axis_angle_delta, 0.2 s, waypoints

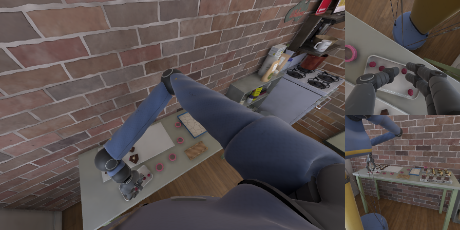R 311 164 64, -6 -5 -100, -73 68 1, 15, tips 0 -19 177, 15 18 178, -15 18 178. Base. Camera 133 -14 882, 64 -13 -76, -19 -98 0

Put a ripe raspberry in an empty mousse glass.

position: -0.2 1.0 -0.8; rotation: 0.66 0.52 -0.55 0.7; thumb: 0.0 0.0 0.0; index: 0.0 0.0 0.0; middle: 0.0 0.0 0.0
base: 0.0 0.0 0.1
